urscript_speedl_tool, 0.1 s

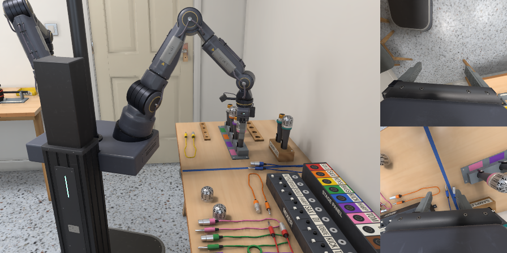R 217 559 1276, 0 100 1, 20 -1 98, 58. L -716 447 1683, 0 100 0, -97 0 25, 110. Base. Camera 734, 0 38 92, 100 0 0

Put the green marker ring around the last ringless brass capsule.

speedl(in_tool([-0.051, -0.227, 0.054, -0.01, 0.00, 0.55]), a=5) # right
rq_move(120) # right
speedl(in_tool([0.000, 0.000, 0.000, 0.00, 0.00, 0.00]), a=5) # left
rq_move(0) # left
set_base([0.000, 0.000, 0.00])
